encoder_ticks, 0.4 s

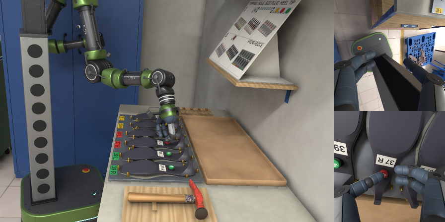R joints 59 9 92 -18 -70 -147, 314 -655 837, 2 6 -100, 0 100 6, 20, tips 0 -19 130, 12 18 131, -12 18 131. L joints -15 -35 138 65 -99 90, 197 26 932, -3 -42 -91, -43 -81 39, 58, tips 0 39 146, 12 -37 147, -12 -37 147. Torso joints 654. Base. Camera -158 -1576 1321, 43 84 -33, 90 -42 9
2718,2155,3099,1843,1252,376,20,0,-19,130,12,18,131,-12,18,131,1872,1651,3616,2788,921,3070,58,0,39,146,12,-37,147,-12,-37,147,654,0,0,2048

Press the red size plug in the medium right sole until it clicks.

2697,2133,3086,1793,1301,413,20,0,-19,130,12,18,131,-12,18,131,1871,1651,3616,2788,922,3071,58,0,39,146,12,-38,147,-12,-37,147,654,0,0,2048
